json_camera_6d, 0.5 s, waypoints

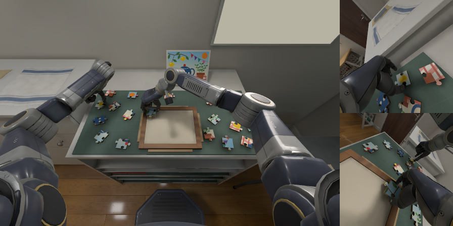R -97 -14 697, -3 59 81, -100 1 -5, 27, tips 15 18 124, 15 75 125, 6 44 68, -10 41 61, -22 40 55. L -390 -68 734, -2 58 81, 100 4 0, 33, tips 15 -14 125, 15 -79 125, 6 -44 74, -10 -40 66, -22 -39 60. Base. Head 0 54. Camera 606, 0 -58 -81
{"right": {"position": [-0.097, -0.014, 0.697], "rotation": [0.039, 0.808, -0.587, -0.999, 0.015, -0.046], "gripper": 0.027, "thumb": [0.015, 0.018, 0.124], "index": [0.015, 0.075, 0.125], "middle": [0.006, 0.044, 0.068], "ring": [-0.010, 0.041, 0.061], "little": [-0.022, 0.040, 0.055]}, "left": {"position": [-0.390, -0.068, 0.734], "rotation": [0.038, -0.811, 0.584, 0.999, 0.044, -0.003], "gripper": 0.033, "thumb": [0.015, -0.014, 0.125], "index": [0.015, -0.079, 0.125], "middle": [0.006, -0.044, 0.074], "ring": [-0.010, -0.040, 0.066], "little": [-0.022, -0.039, 0.060]}, "base": [0.000, 0.000, 0.000], "head": [-0.002, 0.943]}

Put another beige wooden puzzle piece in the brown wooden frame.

{"right": {"position": [-0.095, -0.014, 0.699], "rotation": [0.058, 0.807, -0.588, -0.998, 0.031, -0.055], "gripper": 0.012, "thumb": [0.015, 0.022, 0.124], "index": [0.015, 0.070, 0.125], "middle": [0.006, 0.044, 0.069], "ring": [-0.010, 0.041, 0.062], "little": [-0.021, 0.039, 0.057]}, "left": {"position": [-0.390, -0.055, 0.751], "rotation": [0.034, -0.811, 0.585, 0.999, 0.041, -0.001], "gripper": 0.033, "thumb": [0.015, -0.014, 0.125], "index": [0.015, -0.079, 0.125], "middle": [0.006, -0.044, 0.075], "ring": [-0.009, -0.040, 0.066], "little": [-0.022, -0.039, 0.059]}, "base": [0.000, 0.000, 0.000], "head": [-0.007, 0.940]}
